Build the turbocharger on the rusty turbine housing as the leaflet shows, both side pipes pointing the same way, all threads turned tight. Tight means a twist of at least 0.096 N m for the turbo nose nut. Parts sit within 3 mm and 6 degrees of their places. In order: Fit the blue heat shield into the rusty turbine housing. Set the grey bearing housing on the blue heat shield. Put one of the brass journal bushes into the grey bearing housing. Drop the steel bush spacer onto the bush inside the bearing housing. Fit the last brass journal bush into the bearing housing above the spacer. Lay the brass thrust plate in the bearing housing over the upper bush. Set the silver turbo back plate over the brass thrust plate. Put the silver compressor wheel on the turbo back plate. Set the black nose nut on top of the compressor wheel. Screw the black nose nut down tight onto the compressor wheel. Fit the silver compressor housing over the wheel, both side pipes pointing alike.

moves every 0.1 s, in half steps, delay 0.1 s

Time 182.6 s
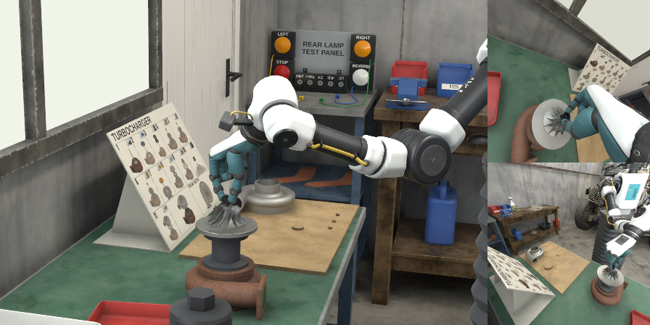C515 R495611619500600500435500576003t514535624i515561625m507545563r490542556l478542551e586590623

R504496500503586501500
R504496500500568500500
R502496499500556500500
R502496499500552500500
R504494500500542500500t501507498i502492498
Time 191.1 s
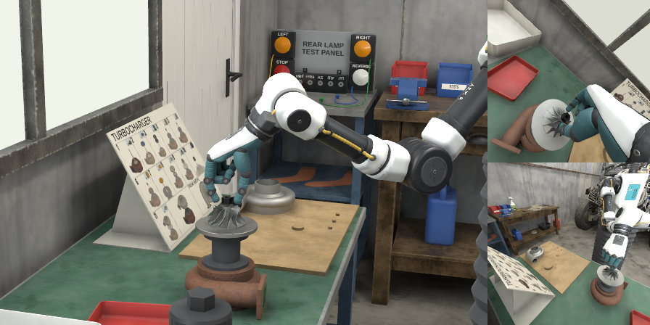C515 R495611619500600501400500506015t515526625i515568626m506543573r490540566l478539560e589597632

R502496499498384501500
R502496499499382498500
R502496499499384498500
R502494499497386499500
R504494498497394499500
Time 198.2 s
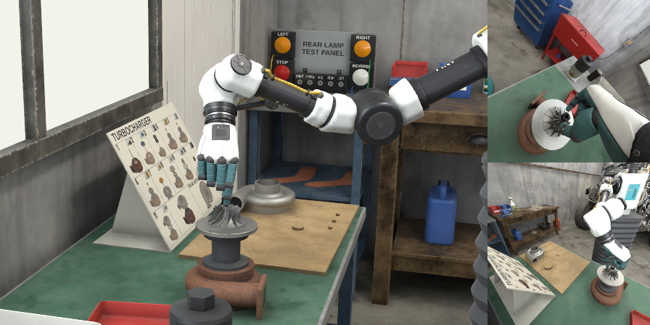C515 R495611619500600500503500400015t514526624i515568625m506544574r490540566l478539559e569577650

R504496498500492500500t500504500i500496500
Ri500498500
Rt500507498i501491498m500500499r500500499l501500499
Rt501514496i502485495m500500497r500500497l501500497
Rt502516495i503483494
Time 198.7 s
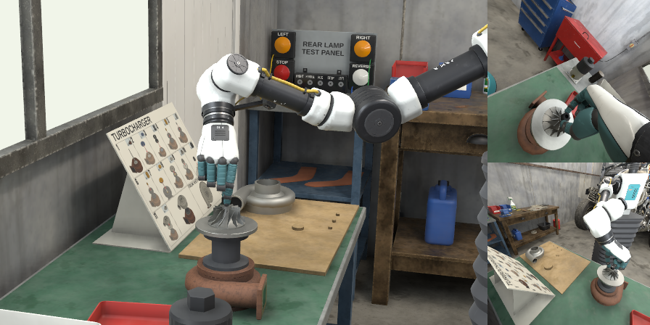C515 R495612619500600500507500400007t515531624i516562626m506544574r490540566l478539559e568576649

R502496499500502500500m500500497r500500497
R502496499500524500500m500500497r500500497l501500498
R504496500500558500500m500500497l501501498
R504496500501584502500t501516495i501486495m500500497r500500497l500500498
R504496500500600500500t502516495m500500497l500500498
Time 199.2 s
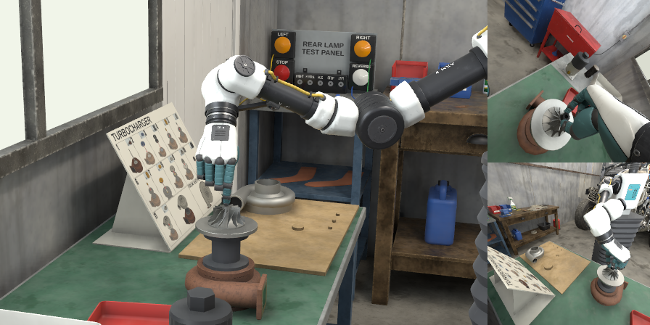C515 R495612619500600500489500401004t515533624i517560625m506544569r490540561l479540555e571581652

R504496498500610500500t503515495i502485494m500500497r500501497l500500498
R504496498500614500500
R503496497500618500500m500500497r500501498l500501498
R501496497500616500500
R502496499503618501500
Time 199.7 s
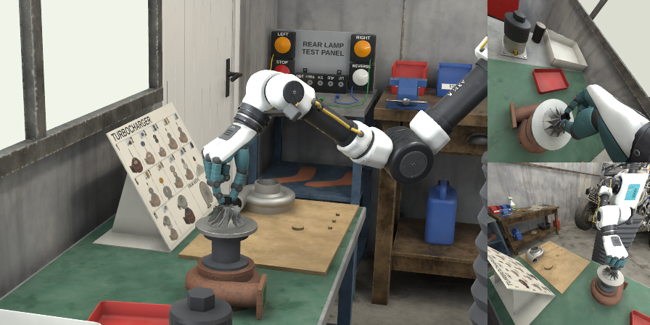C515 R495612619500600500419500442003t514534624i516560625m506544565r490541558l479540553e585597647

R504496498502618499500t504515495m500501499r500501499l500501499
R503496497502618499500
R501496497502618499500
R501496497502618499500r499501499
R501494497502612499500
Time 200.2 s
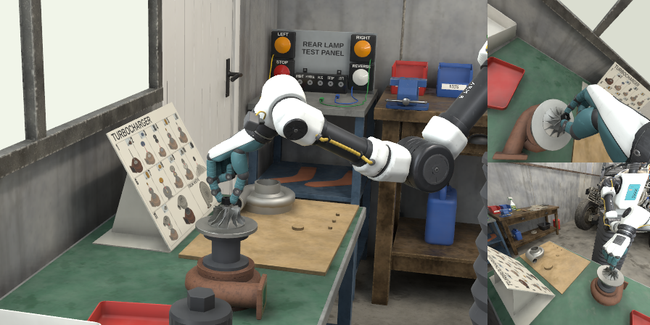C515 R495612619500600499413500550004t515533624i517560625m506545563r490542556l478542551e588594626

R501494497502604499500
R502494499502588499500
R502494499502568499500
R502494499499554498500
R502494499499550498500
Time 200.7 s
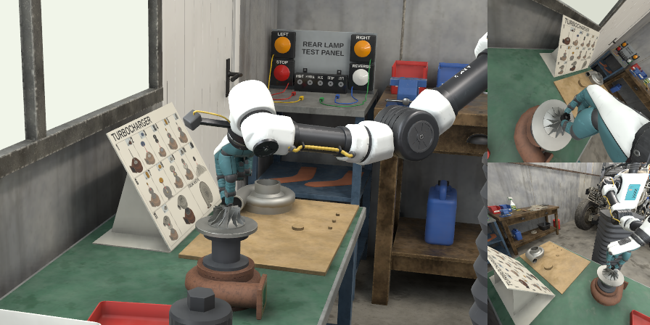C515 R495612619499600500478499597004t513533624i516560625m506545563r489543556l478542551e577577618

R502494499499548498500t505513496i501488496
R504494498499532498500t502505499i500496499
R504496498499516498500t500499500i500501500
R504496498499502498500t500497500i500503500
R504496500499494498500t501495500i501504500
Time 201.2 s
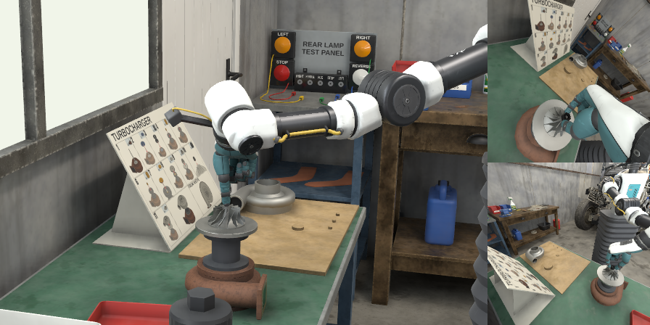C515 R495612619500600500510500600005t513533624i516561625m506545563r489543556l478542551e570561616

R504496500500478500500
R506496499500460500500t501496500i500502500m500500502r500499502l500499501
R506498498500450500500i499502500m500499506r500499504l500499504
R506496499500448500500i499502500l500499503
R504496498500438500500t501499500i499502500r500499506l501499505
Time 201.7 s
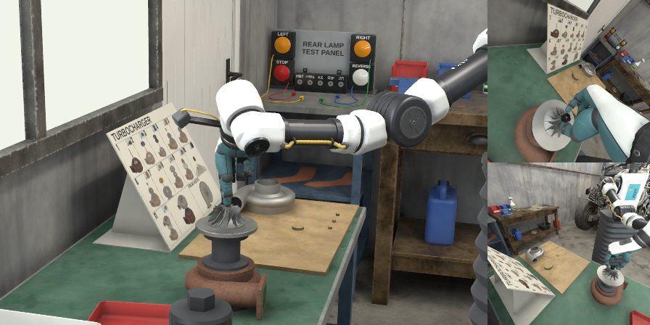C515 R495612619500600500486500599013t514527624i516565625m506545565r490542558l478541552e575573617

R504496498500418500500m500500502
R504498498500400500500t501499501m500500502r500499505l500500503
R503496501500390500500m500500502r500500502l500500502
R503496501501386502500m500500502r500500502
R503494501501384502500m500500502
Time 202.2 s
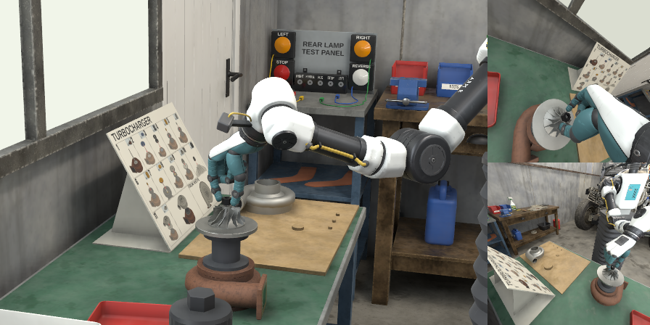C515 R495612619501600499423501563015t515526624i515568625m507544570r490540565l478540558e587592624

R504496498501384502500m500500502l501500501
R501494497500384500500m500500502
R501496497500384500500m500500502
R502496499500384500500l500499501
R504496498499384498500
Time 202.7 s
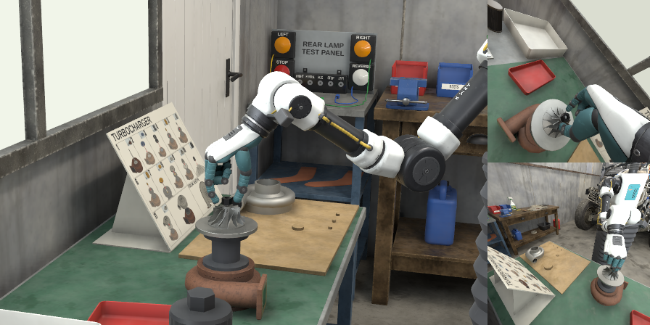C515 R495612619500600501405500468015t515526625i515568625m507544573r490541566l479540559e587598642

R504494500499384498500
R502494499497390499500
R502496499497398499500
R502494499499408498500
R504494500499436498500
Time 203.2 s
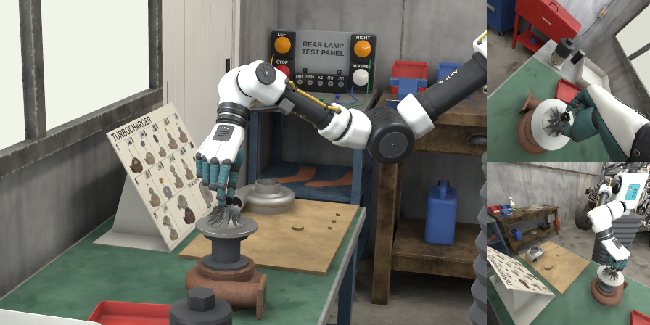C515 R495612619499600500466500406015t515526625i515568625m507544574r490540566l478539560e574585652

R506494498499470498500
R506496499500492500500
hold
hold
hold
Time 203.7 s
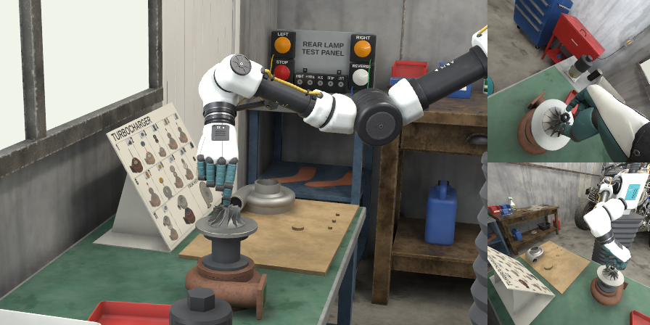C515 R495612619500600500503500400015t515526625i515568625m507544574r490540566l478539560e569577650

R502496499500494500500t500504500i500498500
R504496498500490500500t500506499i501489500
R504496498t500506499
Rt500505500i500495500
Ri500500499
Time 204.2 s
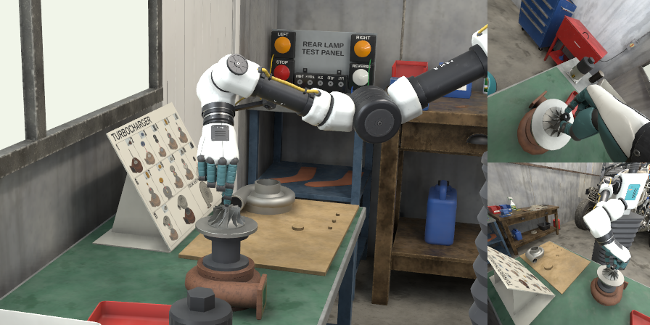C515 R495612619500600500508500400007t515531624i516561626m507544574r490540566l478539560e568575649

R503496501500502500500t500502499i500494498l501500499
Rt501508497i502487496m500500498r500500498l501501498
R502496499500508500500t501514495i503481494m500500497r500500497l501500497
R504496500501536502500t501514495i503481493m500500497l501500497
R504496500501568502500t501515495m500500497r500500497l501500497
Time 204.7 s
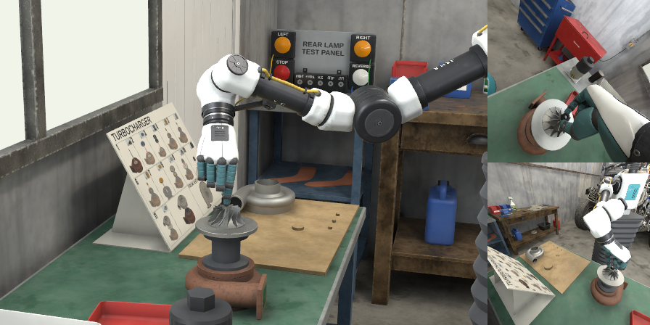C515 R495612619500600500505500400004t515532624i516559625m507544572r490540564l479539558e568576649

R504496500500592500500i503483494m500500497r500500497
R503496501500604500500m500500497l500500498
R503496501500612500500t503515495m500500497r500500497l500500498
R504496498501618502500
R504496498501618502500m500500497r500501497l500501498
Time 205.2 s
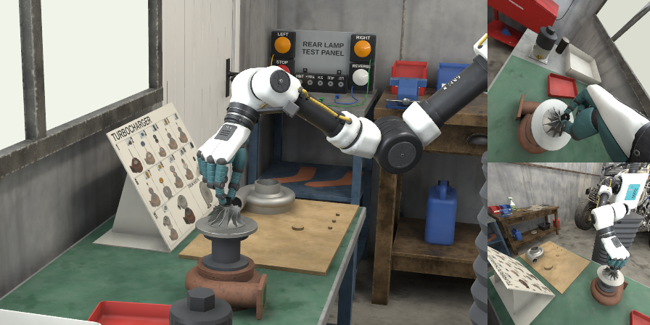C515 R495612619500600500434500425004t514533624i516559626m507544568r490540560l479539554e581593652

R504496498500618500500
R504496498502618499500m500500497r500501498l500501498
R504496498502618499500
R504496498502618499500
R504496498502618499500m500501499r500501499l500501499
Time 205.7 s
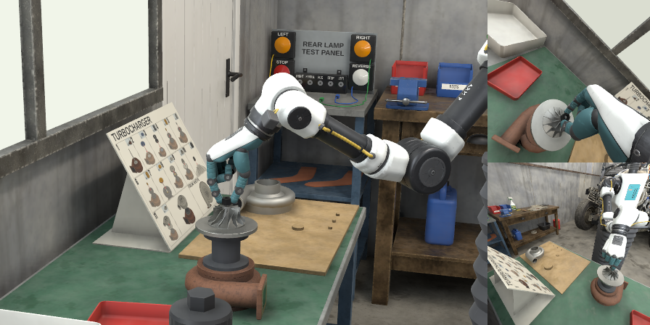C515 R495612619500600499402500519004t514532624i516559626m507544564r490541557l478541552e589597632

R503496497502614499500
R503496497502608499500
R503494497502600499500
R503494497502580499500
R503496497502560499500
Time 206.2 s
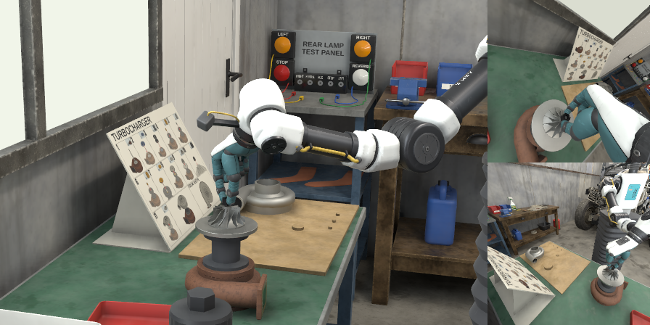C515 R495612620500600499453500588005t513532624i516558625m507545563r490542556l478542551e580582619

R503496497500550500500t506516495r499501499
R503494497499548498500
R503494497499542498500t504510498i502490497r500501500
R503496497499526498500t500502500i500498500r501499500
Rt499498500i499501500
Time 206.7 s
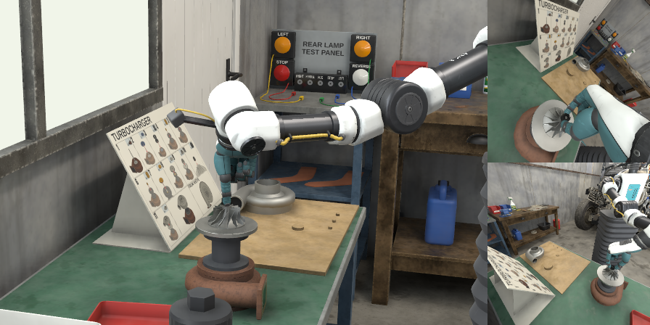C515 R495612620500600501506499600005t513532624i516559626m507545563r490543556l478542551e571563616

R503496497498498501500t500496500i499503500
R504498498498488501500t501493500i500508499m500500502r500500502l500499501
R506498498500470500500t502494500i500508499m500501504r500499504l500499503
R506496498500456500500t502498500m500500505r499501505
R506496499500450500500i499502500m499498508r499499506l501499506
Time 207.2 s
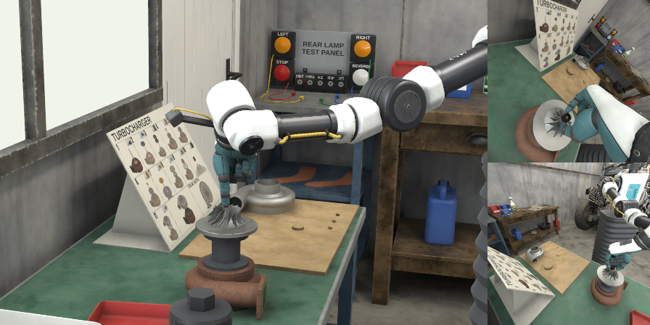C515 R494612619500600500501500600015t513526624i516566625m507545565r491541558l478541552e572566616

R504496500500448500500m499498507l501500504
R502498499500432500500i500499500m500498504r500500502l500500503
R504498498500412500500m500500502r500500502l500500502
R504496500500396500500m500500502r500500502
R504494500501390502500
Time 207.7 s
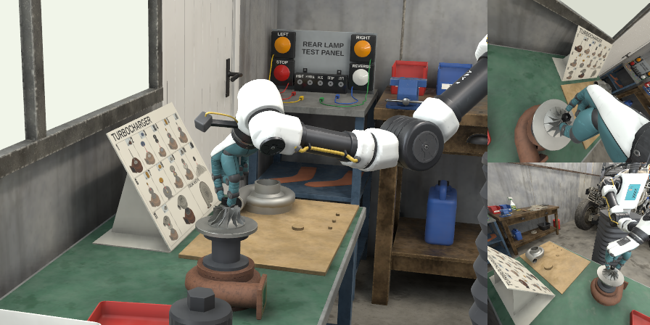C515 R495612619500600500454501589015t515526624i515569625m506543573r490541563l478540557e583585620

R503494501501386502500l501500501
R502496499501384502500r500499501
R502496499500384500500l500499501
R502496499500382500500l500499501
R502494499500382500500
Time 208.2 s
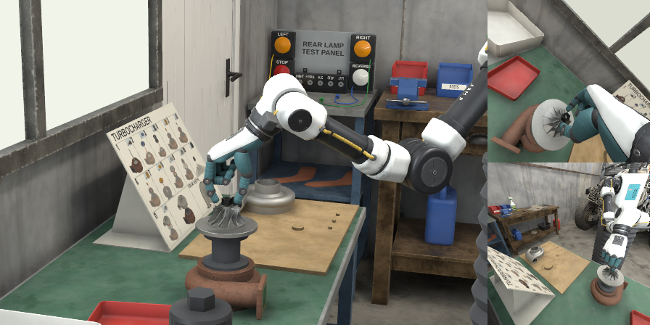C515 R495612619500600500401500512015t515526624i515569625m506543574r490540566l479540559e589598635

R504496498500384500500
R504496498499386498500
R502496499499384498500
R502494499497390499500
R502494499497400499500
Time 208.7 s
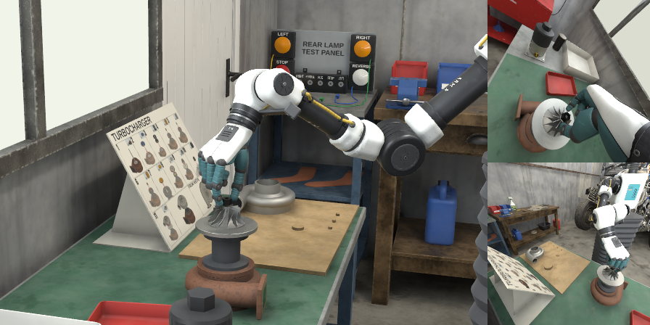C515 R495612619500600501446501416015t515526624i515569625m506543574r490540566l478539560e579591652

R504494498499414498500
R504492498499446498500
R504494498500478500500
R504496500500496500500
hold
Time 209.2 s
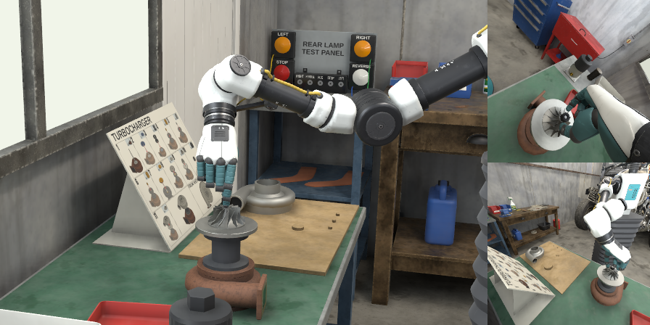C515 R495612619500600500503500400015t515526624i515569625m506543574r490540566l478539560e569577650

hold
R503496501500494500500t501511500i501489500
R504496498500490500500t501503499i500496499m500501500
R504496498500492500500t500502500i500497500
Ri500499500
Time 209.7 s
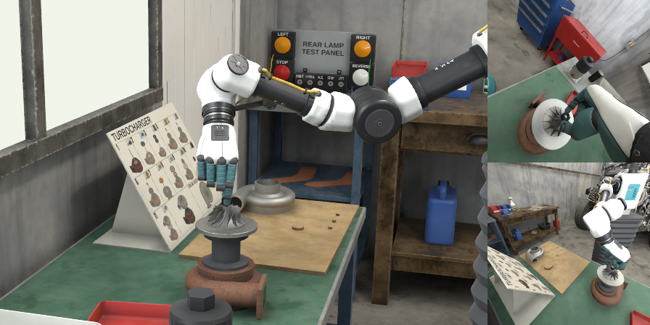C515 R495612619500600500507500400006t515532624i516562626m506543574r490540566l478539560e568575649

Rt501506499i501492499m500500499r500501499l501500499
Rt501513497i502486496m500500497r500500497l501500497
R504498498500502500500t500503501i499500500m500499500r500501500l501500500
R502498499500508500500t500502500i500495499
R503496501501536502500t501509497i502489496m500500498r500501499l500501499
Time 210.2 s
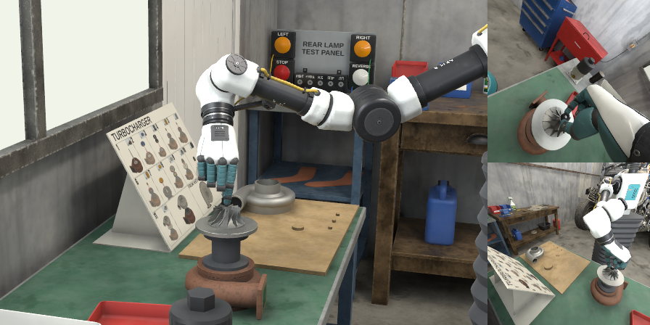C515 R495612619500600500508500400005t515532624i516560625m506544573r490540564l479539558e567575649

R504496500501566502500t501515494i503483494m500500497r500500497l500500497
R504498500500588500500m500500497r500500497
R504496498500602500500t502515495i502483494m500500497r500500497l501500498
R504496498500612500500m500500497r500500497l501501498
R504496498500618500500m500500497l501501498
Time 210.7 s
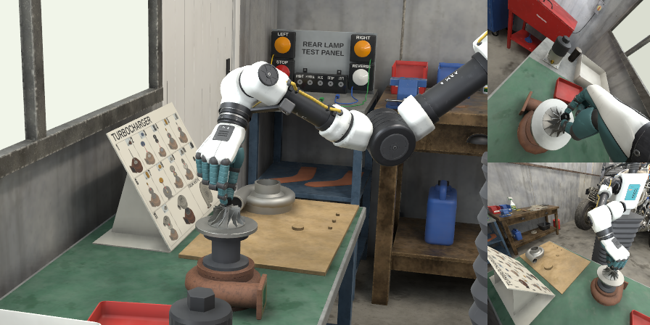C515 R495612619500600500452500412003t514533623i516560625m506543570r490541562l479539556e578590653

R504496498500618500500m500500497r500500497l500500498
R504496498501618502500
R504496498503616501500m500500497r500501497l500500498
R504496498502618499500
R503496497501618497500
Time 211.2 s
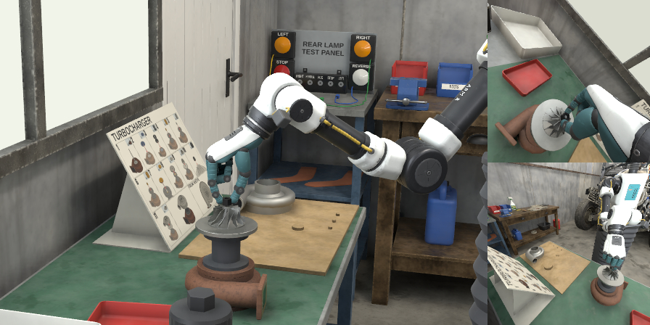C515 R495612619499600499400499496004t515533624i516559625m507544566r490541558l479540553e589599637

R503496497502618499500m500501498r500501499l500501499
R503496497502616499500
R503496497502610499500
R503496497502600499500t503516495i503484494r499501499l500501499
R503494497502582499500
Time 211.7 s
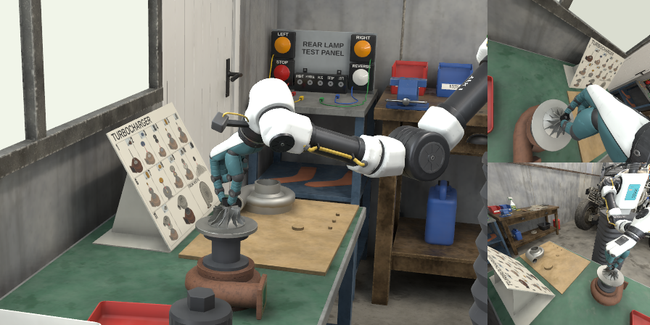C515 R495612619499600500443500582004t514533624i516559625m507545563r490542557l478541552e584587621

R501494497499564498500
R502496499499552498500
R501496497499548498500
R503496497499544498500t504511497i501490497
R504496498497528499500t501502499i500497499
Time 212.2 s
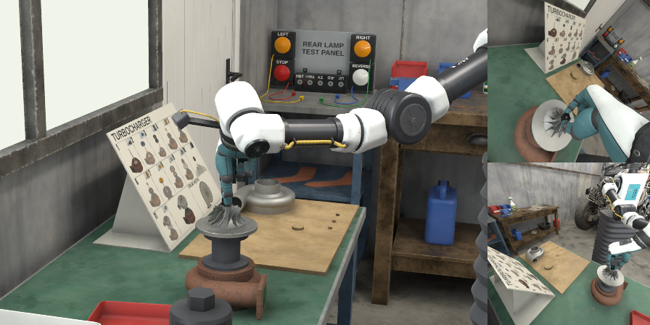C515 R495612619500600501493499600004t513533624i516559625m507545563r490543556l478542551e573568616

Rt500498500i500501500
Rt500496500i500503500
R504496498499490498500t501494500i500506500m500500501r500500501l500500501
R504496498500472500500t502494501i500507500m500500502r500500503l500498504
R506498498500456500500t502497501i499505500m500499507r500499503l500499503
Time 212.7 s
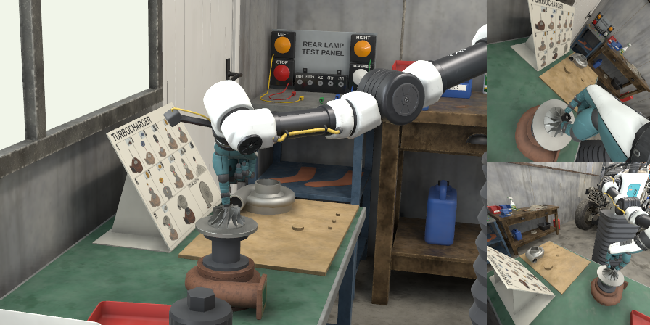C515 R494612619500600500508500600010t512529624i516563625m507545563r490543556l478542551e570562616

R506498499500450500500m500500506r500498506l501498505
R506496499500448500500m500500506r500499504l501500503
R504496500500434500500t501500500m499500505r500500504l500500503
R504496498500414500500m499499504r500500502l500500502
R502496499500398500500m500500502r500500502
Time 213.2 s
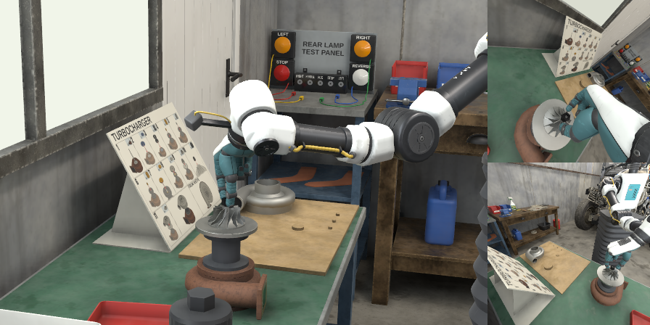C515 R495612619500600500463501593015t514526625i515568626m507544572r490541563l478540557e580581619

R503496501501390502500m500500501r500500502l501500501
R503496501501386502500r500500502l501500501
R504496500501386502500m500500501
R501494497500384500500r500499501
R501496497500384500500l500499501
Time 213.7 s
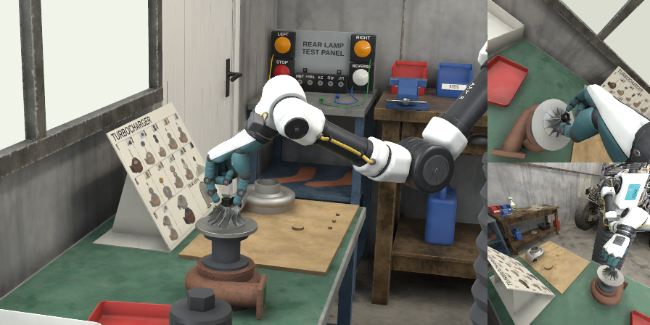C515 R495612619500600500403500524015t515526625i515568626m506543574r490541566l479540559e590597631

R502494499500382500500
R504496498500384500500
R504496498497384499500
R504496498497386499500
R503494501499388498500
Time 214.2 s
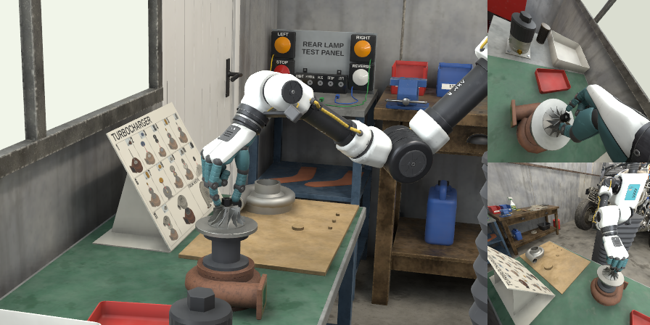C515 R495612619500600501428500430015t515526625i515568626m506543574r490540566l478539560e583595650

R502494499499400498500
R502494499499412498500
R504494498498442501500
R504494500498476501500
hold
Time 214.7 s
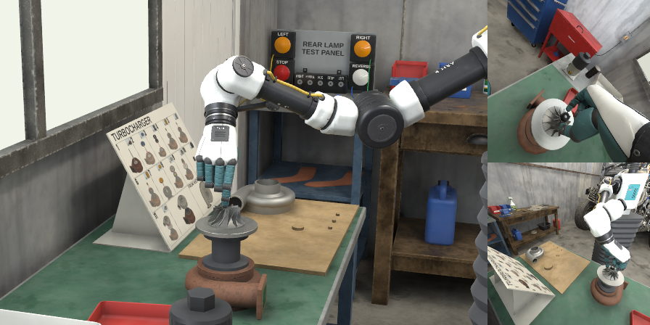C515 R495612619500600500498500400015t515526625i515568626m506543574r490540566l478539560e569578650

hold
R504496498
hold
hold
R503496497
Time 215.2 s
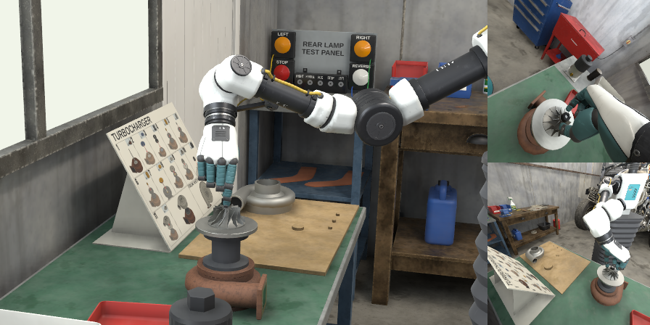C515 R495612619500600499503499400015t515526625i515568626m506543574r490540566l478539560e569577650

hold
hold
hold
R504496500500490500500t500511500i501489500
R504496498500480500500t500504499i500496499
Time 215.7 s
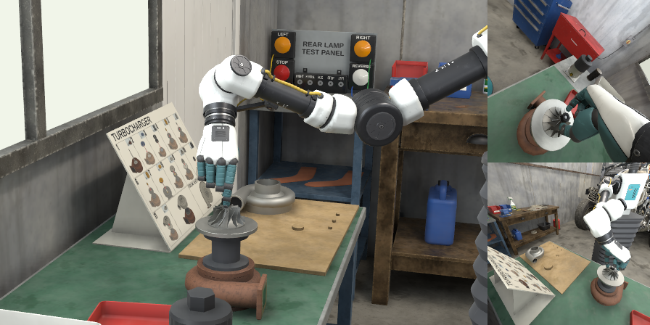C515 R495612619500600500503500400015t515526625i515568626m506543574r490540566l478539560e569577650

Rt501510497i501490497m500500498r500500498l501501498
Rt500501499i500498499m499500500r500500499l501500500
Rt501508499i501493499m500500499l500500499
Rt501514497i502487497m500500497r500500497l500500498
R504496500500502500500t502518495i503484495l501500497
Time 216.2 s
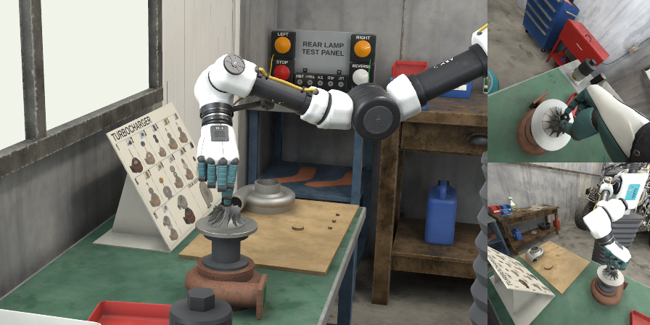C515 R495612619500600499511499401005t515532624i516560625m506543573r490540565l479539559e567574648

R504496500500508500500m500500497l501501497
R504498498500534500500i502484494m500500497r500500497l501501498
R504498498502564499500m500500497l500501498
R506496499501586502500t502518494m500500497r500500497l500500498
R504496500501596502500m500500497r500501497l500500498
